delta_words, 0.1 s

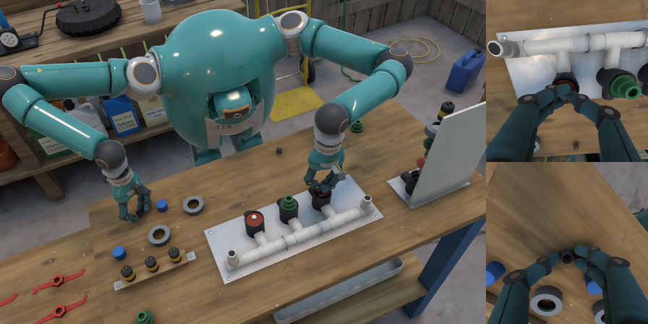R -374 855 619, 0 100 -1, 39 1 92, 22, tips 0 -21 146, 12 19 146, -12 19 147. L 141 786 622, -2 100 1, -97 -2 -25, 0, tips 0 8 145, 12 -3 145, -12 -10 147. Base. Camera 1725, -6 73 68, 100 9 0

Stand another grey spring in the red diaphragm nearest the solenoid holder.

R right 0 close 1t500500500i500500500m500500500 L left 2 down 8 tipaway 0t500491496i500503499m500509496 B500500500
